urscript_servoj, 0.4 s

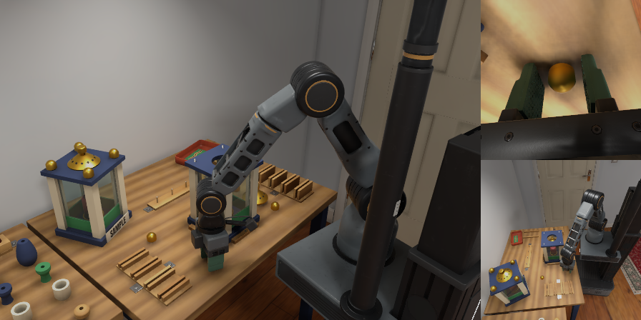R joints -57 27 119 0 34 -20, 274 328 794, 0 0 -100, -97 24 0, 42. Torso joints 414. Base. Camera -392 776 1516, 69 -55 -48, -61 -79 2
servoj([-0.9913, 0.4681, 2.0787, 0.0063, 0.5939, -0.3407])
rq_move(141)
set_torso([0.414])
set_base([0.000, 0.000, 0.0000])

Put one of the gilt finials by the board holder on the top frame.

servoj([-0.9917, 0.4713, 2.0807, 0.0066, 0.5870, -0.3405])
rq_move(249)
set_base([0.000, 0.000, -0.0002])
